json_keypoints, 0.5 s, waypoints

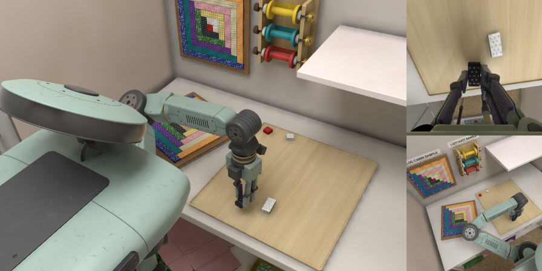R 494 -131 68, 0 -1 -100, -18 -98 1, 24. Base. Camera -198 -526 939, 62 47 -63, 56 -82 -6
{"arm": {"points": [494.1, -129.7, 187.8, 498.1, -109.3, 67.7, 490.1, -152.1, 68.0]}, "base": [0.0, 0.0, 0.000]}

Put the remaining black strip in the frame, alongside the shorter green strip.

{"arm": {"points": [603.1, 46.2, 188.2, 607.6, 62.7, 68.2, 599.6, 29.9, 68.1]}}
